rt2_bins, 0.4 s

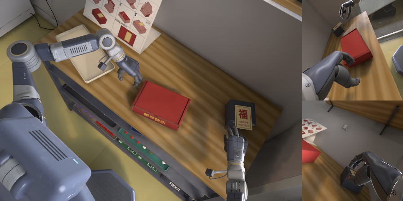R 612 -283 932, 64 43 -64, 55 34 77, 25, tips 15 27 124, 24 67 126, 6 67 125, -10 40 66, -22 39 60. L 518 196 928, -9 2 -100, -38 92 5, 51, tips 15 -14 125, 24 -80 125, 6 -80 125, -10 -40 66, -21 -39 59. Base. Camera 104 -196 1889, 38 23 -89, 65 -76 8

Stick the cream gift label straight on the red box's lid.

0 162 86 114 132 114 125 189 128 128 128 128 128 128 128 128 128 128 128 128 128 128 128 128 128 128 128 128 128 118 128 128 128 128 128 128 128 128 128 128 128 128 128 128 128 128 128 128
